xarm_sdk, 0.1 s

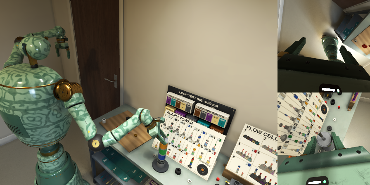R 210 -763 232, 18 -64 -75, -96 -28 1, 49. L 518 287 507, 0 0 -100, 0 -100 0, 110. Base. Camera -561 -900 943, 82 34 -46, 40 -91 4
right.set_servo_cartesian([209.6, -762.9, 232.0, 179.2, -41.7, -73.4])
right.set_gripper_position(376)
left.set_servo_cartesian([518.0, 286.5, 507.0, -179.9, -0.2, 0.0])
left.set_gripper_position(850)
base.move(0.0, 0.0, 0.0)

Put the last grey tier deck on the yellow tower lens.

right.set_servo_cartesian([209.9, -762.9, 227.7, 179.2, -41.7, -73.4])
right.set_gripper_position(357)
left.set_servo_cartesian([517.9, 286.5, 507.0, -179.9, -0.2, 0.1])
